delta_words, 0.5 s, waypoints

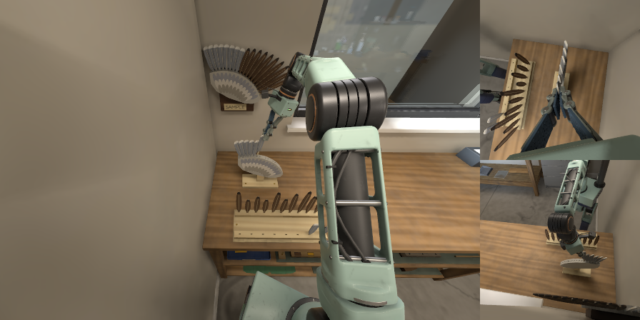R 113 419 568, -31 95 -6, -39 -7 92, 2. Base. Head 24 45. Camera 737, 0 71 71, 100 0 0

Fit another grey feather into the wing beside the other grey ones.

R left 2 down 10 close 2 B500500500
